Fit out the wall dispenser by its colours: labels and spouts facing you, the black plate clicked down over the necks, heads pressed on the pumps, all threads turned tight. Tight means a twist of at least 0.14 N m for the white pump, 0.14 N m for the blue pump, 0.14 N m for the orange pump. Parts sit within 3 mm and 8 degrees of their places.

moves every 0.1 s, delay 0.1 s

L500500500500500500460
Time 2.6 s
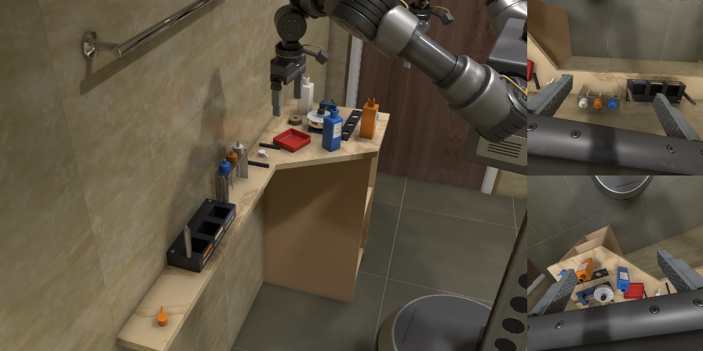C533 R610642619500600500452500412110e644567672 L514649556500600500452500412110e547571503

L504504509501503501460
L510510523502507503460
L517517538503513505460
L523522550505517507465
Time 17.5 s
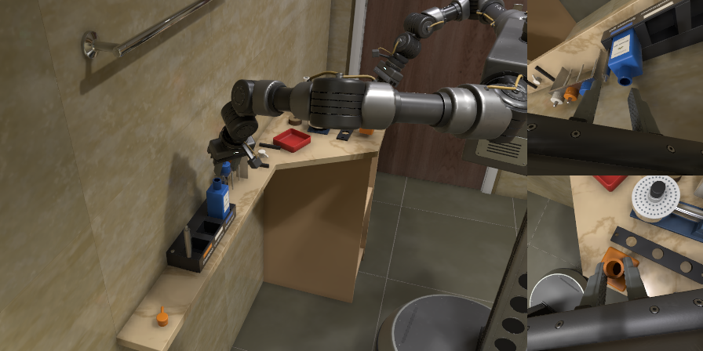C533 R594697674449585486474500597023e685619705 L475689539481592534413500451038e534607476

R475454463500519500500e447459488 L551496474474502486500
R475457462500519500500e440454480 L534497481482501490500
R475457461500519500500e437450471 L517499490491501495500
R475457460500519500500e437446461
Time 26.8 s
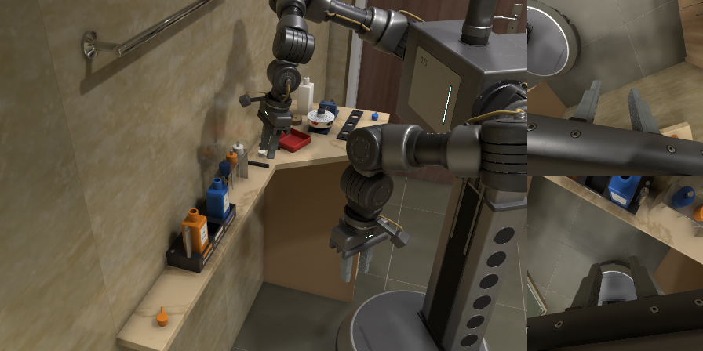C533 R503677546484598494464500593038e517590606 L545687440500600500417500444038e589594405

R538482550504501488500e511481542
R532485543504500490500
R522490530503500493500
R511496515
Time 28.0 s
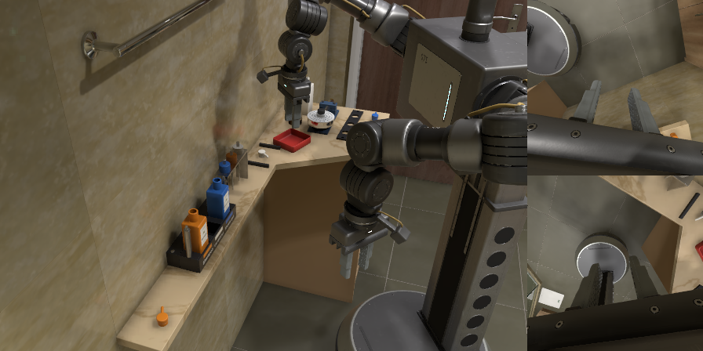C533 R518666567500600500464500593038e522579625 L545684440500600500417500444038e589592405

R501473500e501475501 L501473500e502475500
R501476500e501477500 L501476501e501477500
R500479500e500479500 L500479501e500479500
R499480500e500480500 L499480500e500480500
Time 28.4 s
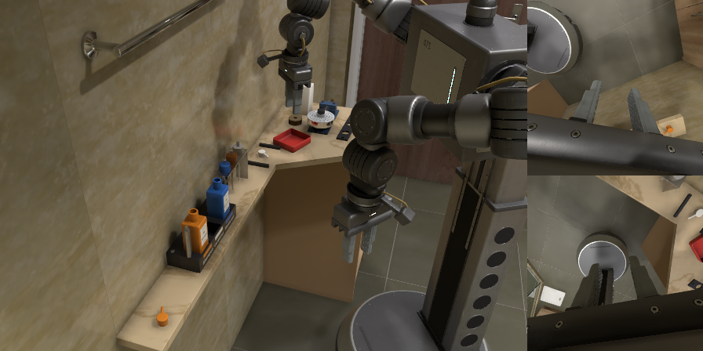C533 R518656567500600500464500593038e523569626 L545673440500600500417500444038e589582405

R500482500e499481500 L499482500e500481499
R500488500e497485499 L500487500e499484499
R501495501
hold
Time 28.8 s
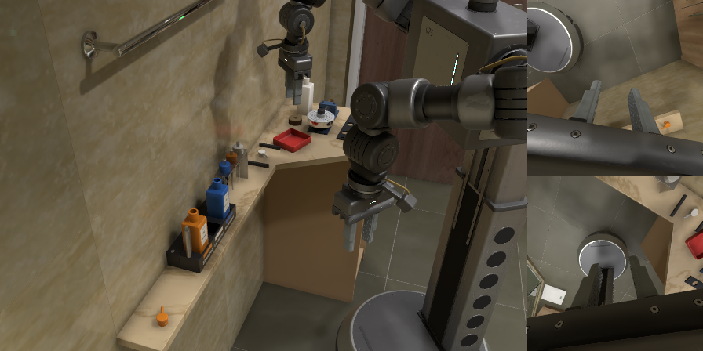C533 R518650567500600500464500593038e522561625 L545667440500600500417500444038e589574405

hold
hold
hold
hold
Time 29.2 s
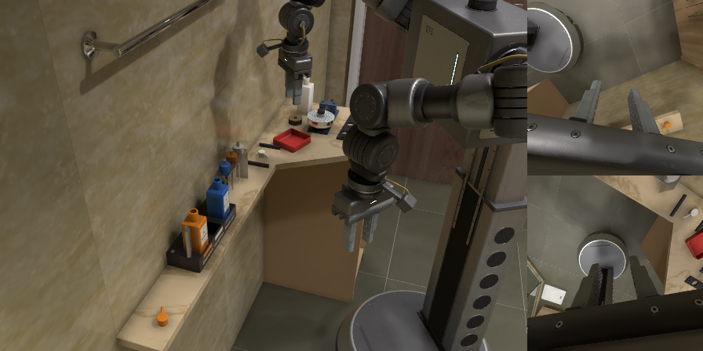C533 R518650567500600500464500593038e522561625 L545667440500600500417500444038e588574405

B501500493
B502500481
L499500501 B503500466
B504500453
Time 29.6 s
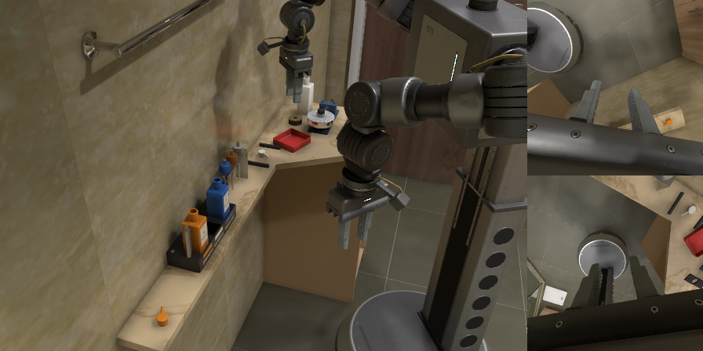C533 R519649570500600500467500595038e523561628 L541667442500600500415500447038e585574406

R499501503 L498499503500500500500 B506500441
R500500503 B507500432
R500500502 B507500427
L500500501 B507499424
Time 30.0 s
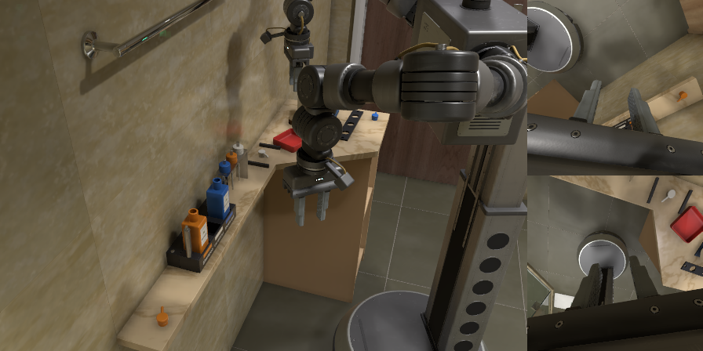C533 R521650591500600500485500599038e535561645 L520667461500600500407500463038e560574416

B507499425
B507499429
B507500437
B506500447
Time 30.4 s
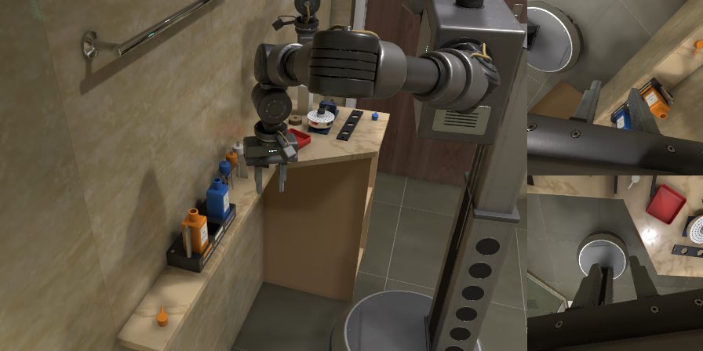C533 R530650615500600500506500600038e555561664 L501667488500600500401500484038e529574436

B504500459
L501500498 B502500472
R501499498 L502500497 B501500487
R500499497
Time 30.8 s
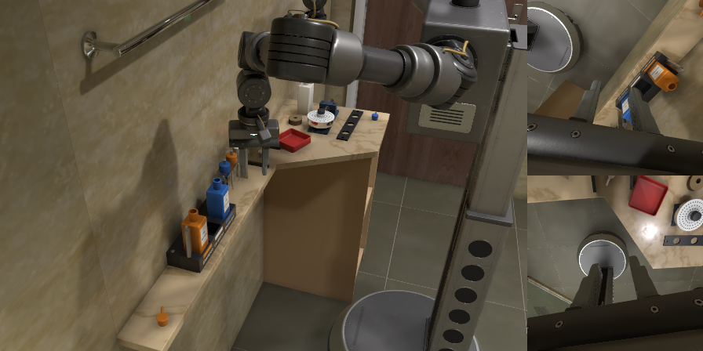C533 R536650626500600500517500598038e569561674 L493667504500600500400500495038e513574450

L500500497
hold
hold
hold
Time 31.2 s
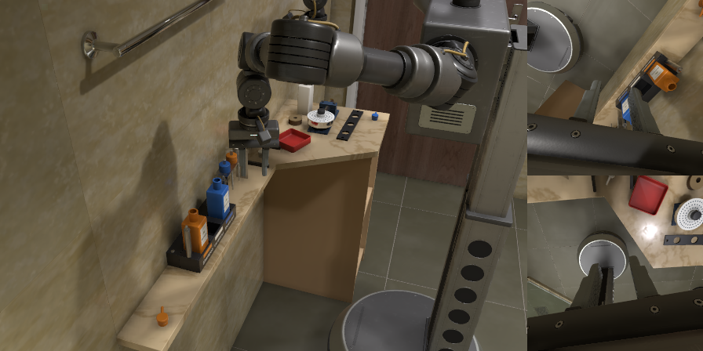C533 R536650625500600500517500598038e569561674 L493667502500600500400500495038e513574450

L501499501
hold
hold
hold
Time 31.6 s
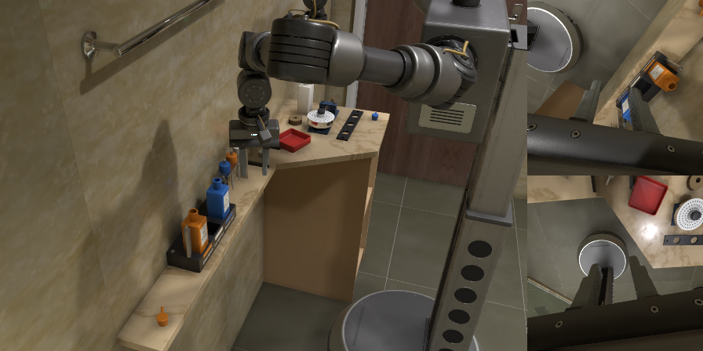C533 R536650625500600500517500598038e569561674 L493667503500600500400500495038e513574450

hold
R501506515500506499504
R502513531499513498500
R504520547499520497500
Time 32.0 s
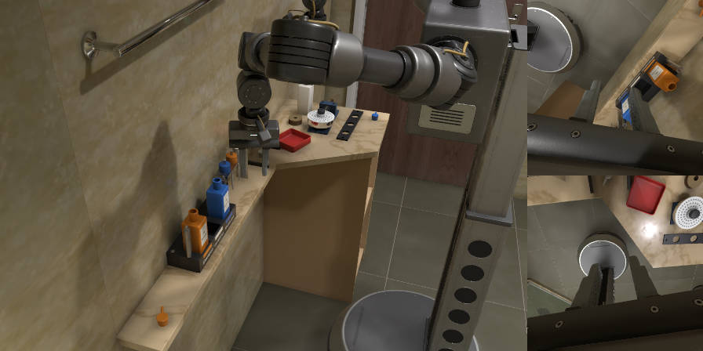C533 R536651628501600500522500597038e569562675 L493667502500600500400500495038e513574450

R504524556499523497500
R504525560499525497500
R504525559498525497500e526522531
R505525559498526497500e526521527
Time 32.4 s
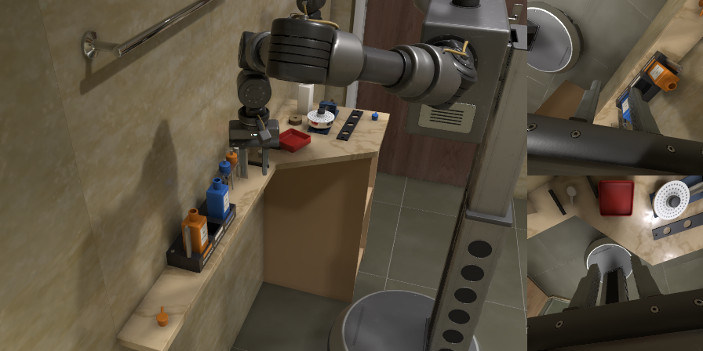C533 R537661651505600497552500585042e577571688 L493667503500600500400500495038e513574450

R504525559498526497500e525521524
R503525558498525498500e523522521
R503525559498525498500e521520518
R503526559498525498500
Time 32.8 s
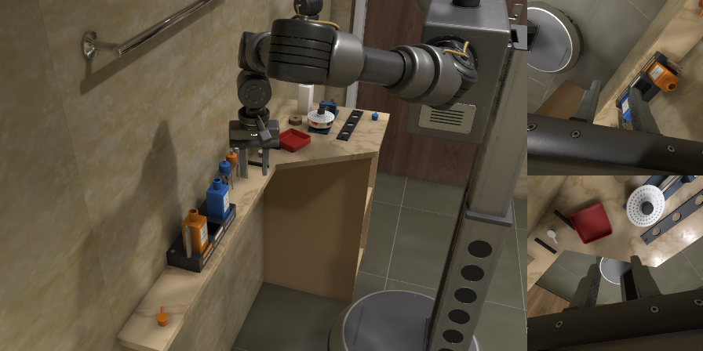C533 R538671675507599491579500561042e587580698 L493667503500600500400500495038e513574450

R503525559498525499500
R503525558497526499500
R502525559497526499500
R502525559497526499500
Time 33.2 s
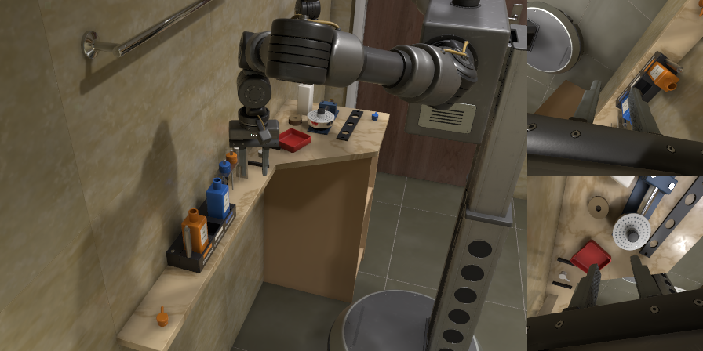C533 R540681699505599484596500529042e593589703 L493667503500600500400500495038e513574450

R501524557497524500500
R501521549498521500500
R500516538499517501500
R499509521499510501500
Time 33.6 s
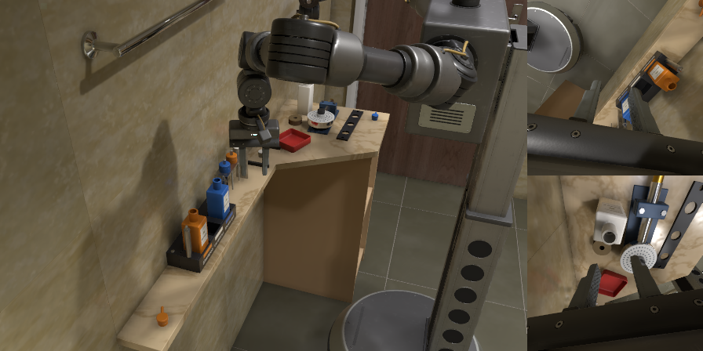C533 R541691721500598480600499497042e591598703 L493667503500600500400500495038e513574450

R499503508
hold
hold
hold
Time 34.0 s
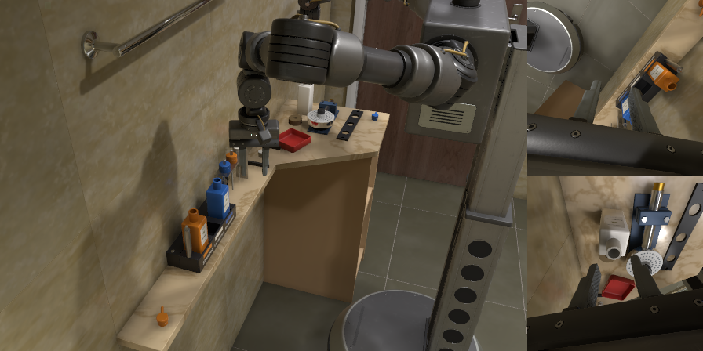C533 R540692725498598479600500491042e588602702 L493667503500600500400500495038e513574450

hold
R500509500
R500518500
R500524499
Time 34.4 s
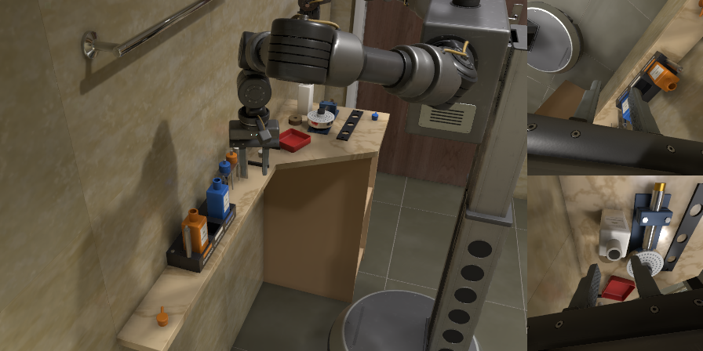C533 R540694724498598479600500491042e588602702 L493667503500600500400500495038e513574450

R499524500
R500521500501500500500
R500516500
R500507500
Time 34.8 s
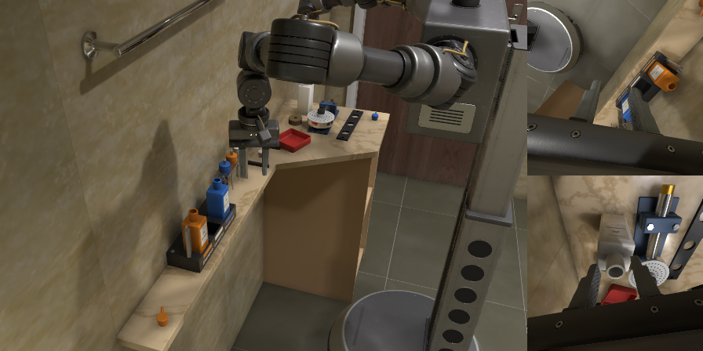C533 R540703724498598479600500491042e586609701 L493667503500600500400500495038e513574450

R500502500
hold
hold
R500500500500500500472
hold
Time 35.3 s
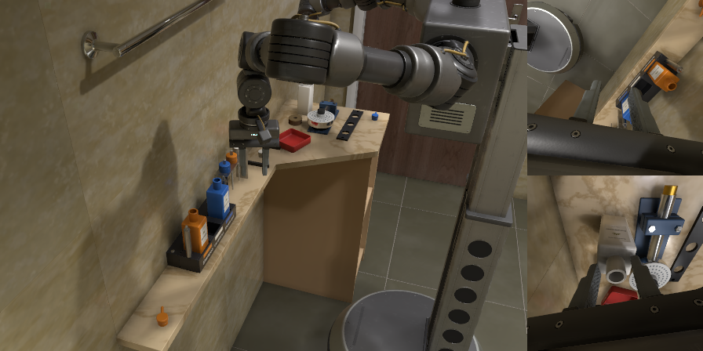C533 R540705724498598480600500491042e586610701 L493667503500600500400500495038e513574450

hold
hold
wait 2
R500492499500501500500
R500477499500502500500
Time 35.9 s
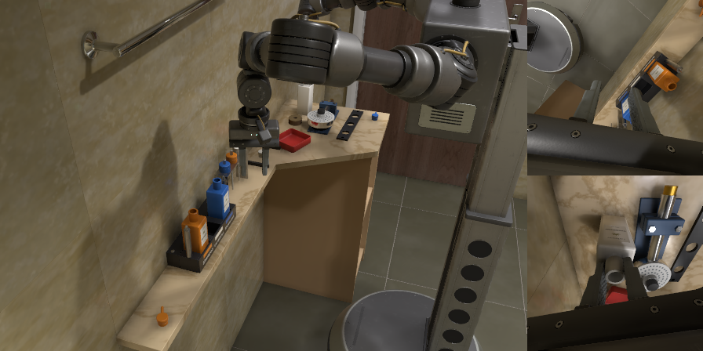C533 R540705724498598480600500491023e586610701 L493667503500600500400500495038e513574450

R500464489500505500500
R500456473499508500500
R501456458499511500500
R501461450500512500500
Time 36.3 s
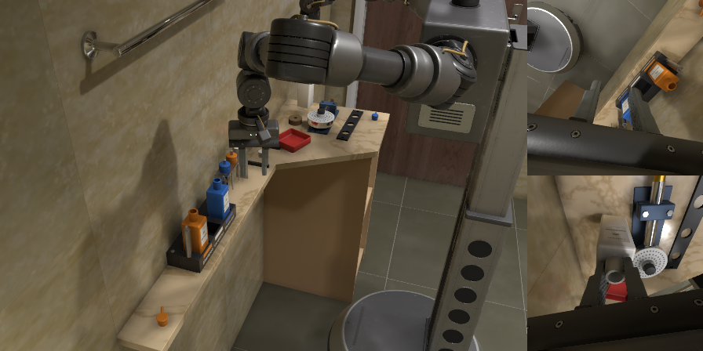C533 R540693720497598480599500485023e593602704 L493667503500600500400500495038e513574450

R500467444500513500500
R499471442499513500500e517483504
R499473441499513499500e508483501
R499474440499513499500e503486500
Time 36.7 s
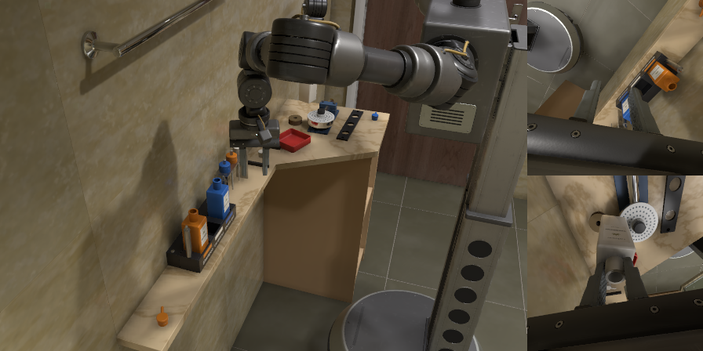C533 R540679699493598482595501468023e604595708 L493667503500600500400500495038e513574450

R499474439499513500500e496489497
R499475440499513500500e490484494
R500474440499513500500e486477491
R500474440499513499500e479478488
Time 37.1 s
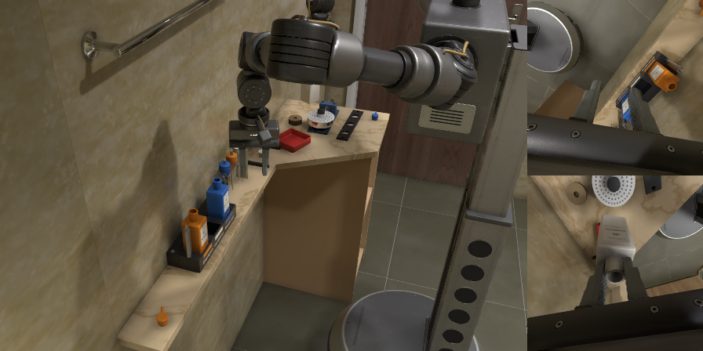C533 R540668675489598483587501451023e603589707 L493667503500600500400500495038e513574450

R500477445499511499500e477482487
R499481453499509499500e478484487
R500487469499507500500
R500494485
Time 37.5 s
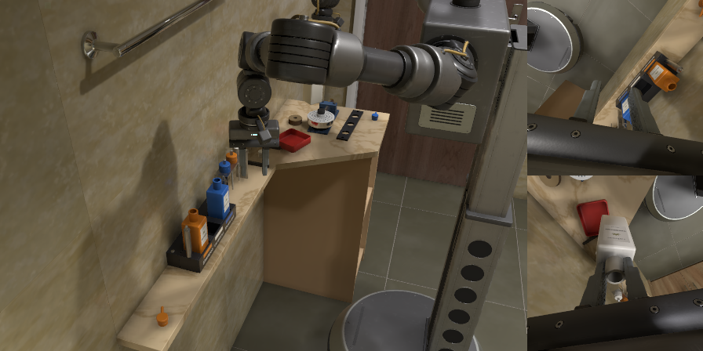C533 R540659653487598485578501438023e595581702 L493667503500600500400500495038e513574450

hold
hold
hold
B499500500
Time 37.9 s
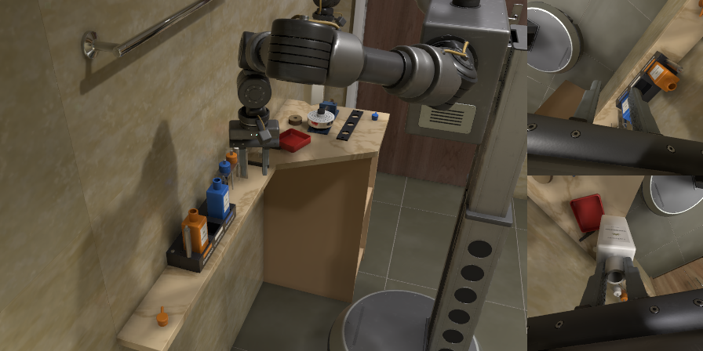C533 R540657649486598484576500435023e593580701 L493667503500600500400500495038e513574450

B491500502
B476500505
B461500509
B451499512
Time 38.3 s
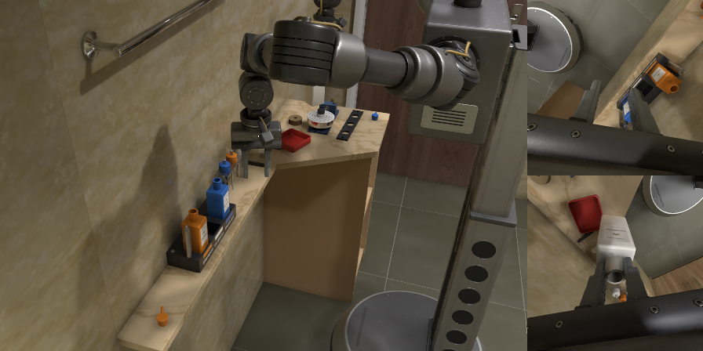C533 R542658648487598484576499435023e597580699 L496668501501600500400501494038e518574448

R509496497 B449499512
B453499510
B464500506
B481500503
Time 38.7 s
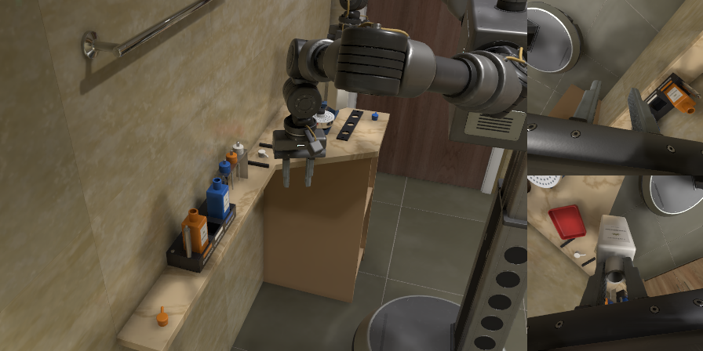C533 R562656637486598484579501438023e611580692 L521666489499600500400499491038e541574438

B495500504
B501500512
B501500524
R501498497 L502500497 B500500536
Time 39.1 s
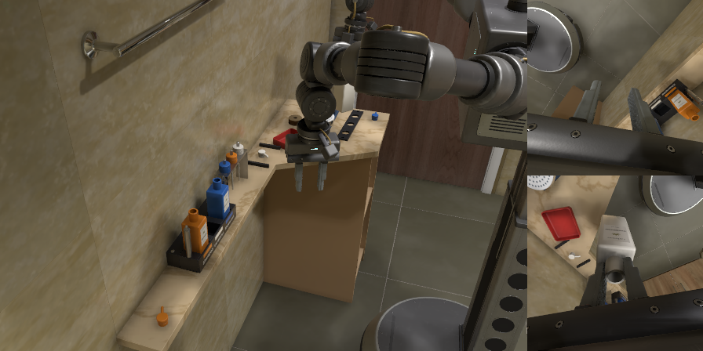C533 R563658636487598483580500440023e613580690 L524667486500600500401500489038e547574434

R503497496 B500500547
L503499497 B500500556
R499500499 B500500564
L498501500 B500500570
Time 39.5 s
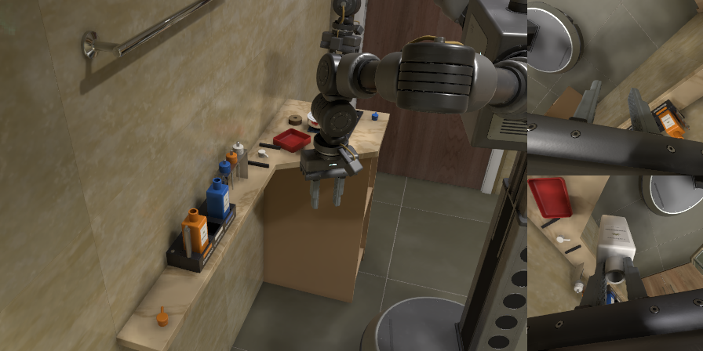C533 R552657621489598482587500451023e594580683 L534667469500600500403500476038e562574421

B500500574
R501499499500499500500 B500500579
L503499498 B500500580
R501499499 L502499499 B500500579
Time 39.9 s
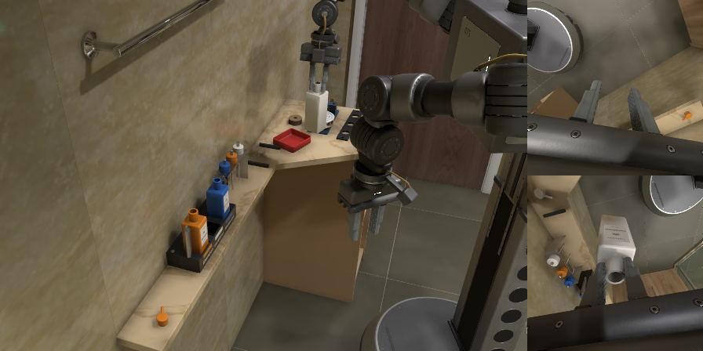C533 R536657597494598480596500471023e565580665 L552667444500600500410500456038e591574403

B500500576
B500500572
B500500565
B500500558
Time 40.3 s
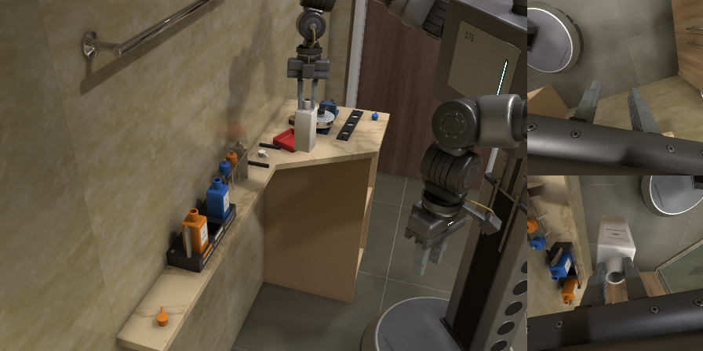C533 R527657568499598480600500494023e539580641 L577667422500600500423500437038e624574392

B500500548
L500500501 B500500537
R500500502 B500500525
L498499502 B500500513
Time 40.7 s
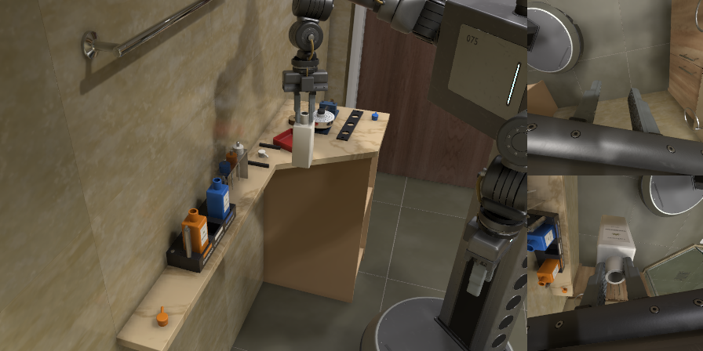C533 R525657548502598480600500509023e526580623 L596667412500600500433500426038e647574389

R499500503500501500500 L498499502
hold
hold
hold
